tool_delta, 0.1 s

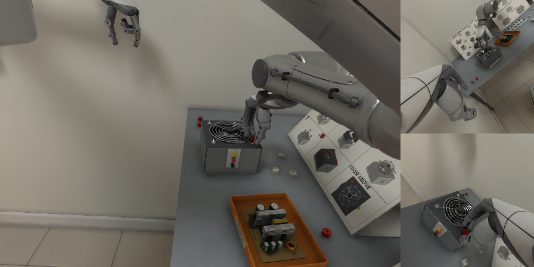R 160 327 565, 1 100 3, -32 -3 95, 21, tips 15 32 134, 26 69 135, 6 69 135, -11 44 65. L -225 166 831, 0 100 0, -100 0 9, 31, tips 13 -18 134, 16 -84 136, 7 -47 80, -11 -43 71. Base. Camera 438, 3 50 86, 100 -7 0

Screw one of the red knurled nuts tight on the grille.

R498499498499504448500t500500500i500500500m500500500r500500505 L500500500500500500499t500500500i500500500m500500500r500500500 B500500500
